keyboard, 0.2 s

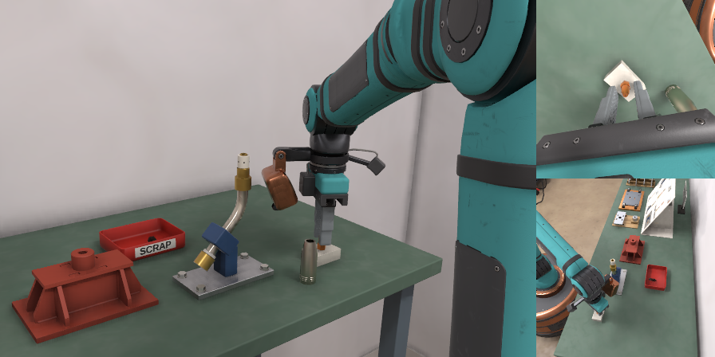R 110 374 910, 0 100 0, 16 0 -99, 26. Camera 1222, 1 29 96, 100 -3 0

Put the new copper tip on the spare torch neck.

> f7
